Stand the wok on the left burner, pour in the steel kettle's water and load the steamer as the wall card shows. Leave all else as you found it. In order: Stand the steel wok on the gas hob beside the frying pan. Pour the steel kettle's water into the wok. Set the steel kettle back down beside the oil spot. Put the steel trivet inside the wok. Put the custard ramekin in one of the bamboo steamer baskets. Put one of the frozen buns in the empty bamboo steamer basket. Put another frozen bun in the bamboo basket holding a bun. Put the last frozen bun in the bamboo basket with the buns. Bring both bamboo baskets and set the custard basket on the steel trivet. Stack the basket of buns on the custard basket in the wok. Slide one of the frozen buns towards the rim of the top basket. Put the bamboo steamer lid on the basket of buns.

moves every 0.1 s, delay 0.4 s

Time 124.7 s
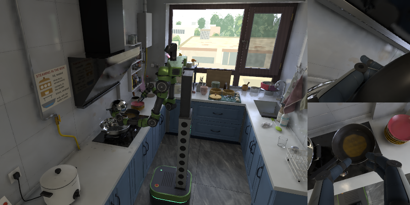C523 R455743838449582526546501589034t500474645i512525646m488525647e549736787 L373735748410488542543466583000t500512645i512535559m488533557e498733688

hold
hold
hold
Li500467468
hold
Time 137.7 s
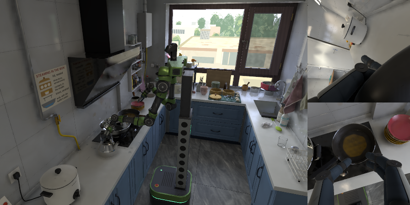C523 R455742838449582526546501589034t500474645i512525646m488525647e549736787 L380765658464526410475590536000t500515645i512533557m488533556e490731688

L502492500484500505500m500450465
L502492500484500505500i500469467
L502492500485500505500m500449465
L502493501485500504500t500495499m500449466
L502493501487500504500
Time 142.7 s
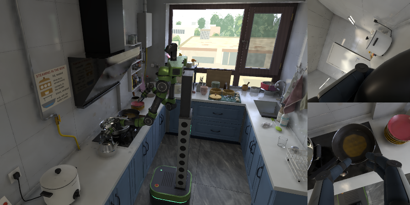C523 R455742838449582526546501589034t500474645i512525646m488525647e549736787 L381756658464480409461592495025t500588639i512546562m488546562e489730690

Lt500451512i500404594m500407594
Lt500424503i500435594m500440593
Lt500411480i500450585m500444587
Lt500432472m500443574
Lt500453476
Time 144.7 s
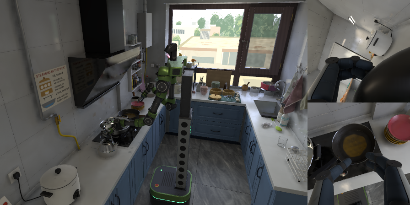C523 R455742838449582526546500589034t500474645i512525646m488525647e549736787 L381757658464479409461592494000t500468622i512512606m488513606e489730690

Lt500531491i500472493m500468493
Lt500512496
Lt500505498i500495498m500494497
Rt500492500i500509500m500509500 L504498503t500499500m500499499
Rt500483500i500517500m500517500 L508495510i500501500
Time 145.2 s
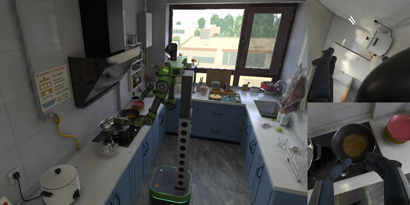C523 R455742838449582526546501589034t500474645i512525646m488525647e549736787 L381756658464480409461592495126t500574646i512428649m488429650e489730690

Rt500476500i500524500m500524500 L512492518t500498501
Rt500474500i500526500m500526500 L515490524
L517491531t500499501m500501500
L520494537i500500499
L521495542500500500500i500501500
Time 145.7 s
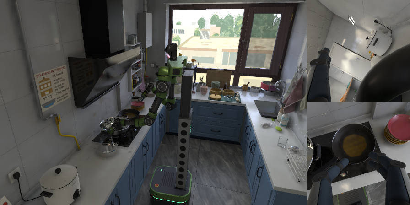C523 R455742838449582526546500589064t500459646i512539647m488540647e549736787 L382755661464480409461592495126t500577644i512425647m488425647e491731691

L522496544t500499500
L522486543503501499500
L522468539507503498500t500499500
L522456534513506498500
L522455529517509497500
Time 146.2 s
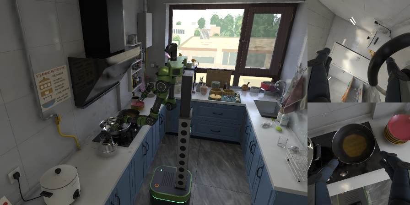C523 R455742838449582526546501589099t500441646i512557647m488558647e549736787 L390753676464480409461592496126t500576645i512425647m488426647e495732694

L522464524520510496500
L520475519521511496500
L519483517522511496500
L519488515522511496500
L519489515522511496500
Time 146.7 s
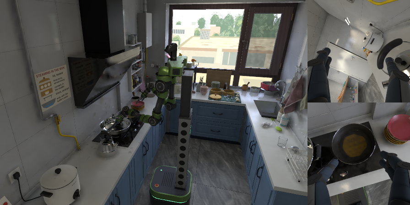C523 R455742838449582526546501589100t500441646i512557647m488558647e549736787 L399739691455499411466593516126t500575645i512426647m488426647e504734693

L519490514521511496500
L519490514521511496500
L518491513521511496500
R499500495501499500500 L516493512522511496500
R495500488501498501500 L515495511522511496500
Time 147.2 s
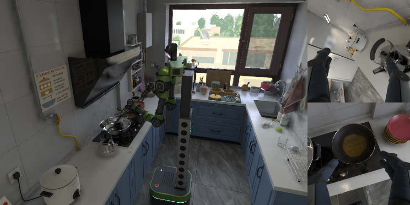C523 R455743838449582526546501589100t500441646i512557647m488558647e549736787 L407734698442529424477584549126t500575645i512426647m488426647e511735689

R489501478501496502500 L513497511522511496500
R484501469501495503500 L511499510522511497500
R480501462501494504500 L509501510522511497500
R479502459501493504500 L509502509522511497500
R478502458501493504500 L508503509522512497500
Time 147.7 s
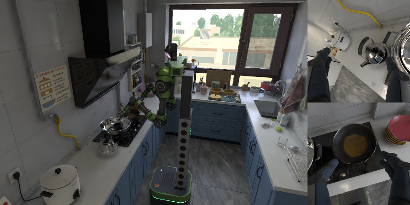C523 R454743835448581526544500590100t500441646i512557647m488558647e550736787 L413732704434553447492566575126t500575645i512426647m488426647e516736685

R478502458501493505500 L508503509522512496500
R478502458502493505500 L507503509522512497500
R478502459502492505500 L507503509522511497500
R478502459501492504500 L507504508522511497500
R478501459501493504500 L507504508521511497500
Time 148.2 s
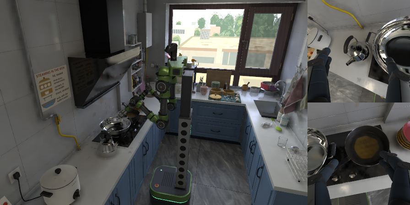C523 R444744819441578523536500593100t500441646i512557647m488558647e553736787 L416734708431569478509539592126t500575645i512426647m488426647e521736682

R480501462501494504500 L507504508519510497500
R483501468501494504500 L506503506515508498500
R489501478 L504502504510506498500
R494500488
hold
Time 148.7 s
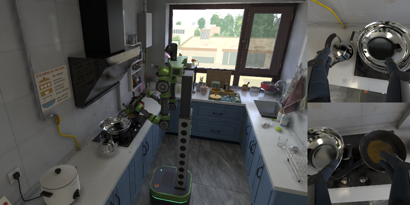C523 R434745802435574518527500596100t500441646i512557647m488558647e552736788 L419736713434575510525509596126t500575645i512426647m488426647e525736682

L501499501501500500500
hold
L502499500
hold
B495496494
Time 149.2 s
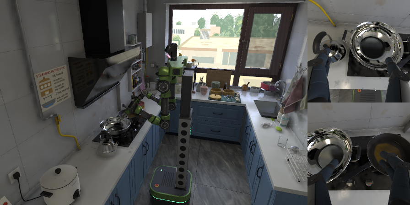C523 R430745797433572516523500597100t500441646i512557647m488558647e551736789 L420736714437574520531500595126t500575645i512426647m488426647e525736682

B485490484
B474482473
B465476463
B457470455
B451467448
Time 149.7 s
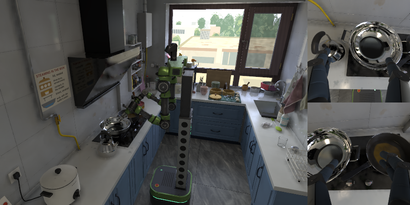C523 R433745800433572518525499597100t500441646i512557647m488558647e555736790 L421737717437575522532499595126t500575645i512426647m488426647e528736684

R502500500 B447465445
B446464443
B447465444
B451468448
B457471454
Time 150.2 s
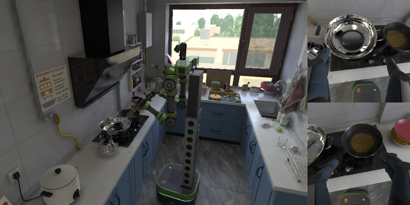C523 R475745828437572529541500591100t500441646i512557647m488558647e592736798 L449736750441574532548500588126t500575645i512426647m488426647e547736698

B464475461
B473481471
B484489482
B494495492
B499493493
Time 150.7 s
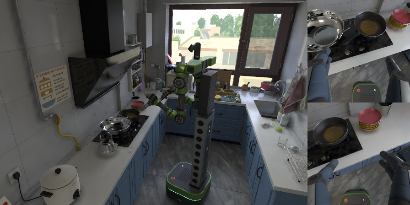C523 R523745850443572540557500582100t500441646i512557647m488558647e632736799 L483736777448574542563500578126t500575645i512426647m488426647e569736709

B500483486
B498470475
B496458465
L510496506 B494449457
B493443451
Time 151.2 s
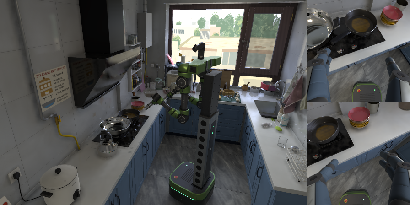C523 R533745855446572543561499579100t500441646i512557647m488558647e642736800 L490737785451574545567499574126t500575645i512426647m488426647e574736713

B493439448
B493438446
B493439447
B494442449
B495447454
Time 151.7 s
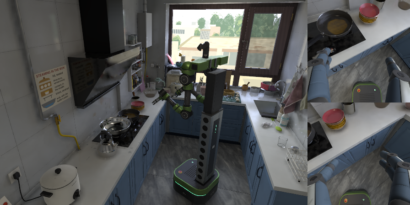C523 R574745888453572551573500568100t500441646i512557647m488558647e670736814 L520736826458574552578500562126t500575645i512426647m488426647e589736740

B495455460
B496464469
B498475478
B499488489
B502494494
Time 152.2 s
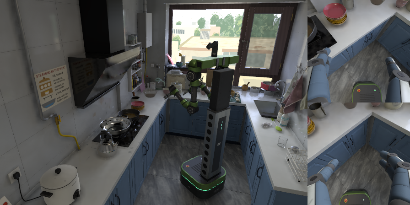C523 R622745915463572558584500554100t500441646i512557647m488558647e703736825 L557736863468574559588500548126t500575645i512426647m488426647e610736766

B507490490
B514479480
B519468469
B524458461
B528451454
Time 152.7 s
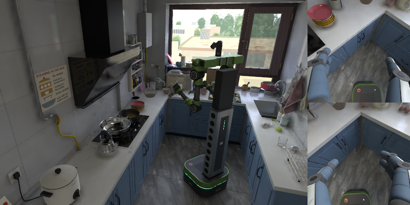C523 R634744920466572561587499549100t500441646i512558647m488558647e712736828 L567736872472574561590499543126t500575645i512426647m488426647e616736774

B532446450
B533444447
B532444447
B530447448
B528451453
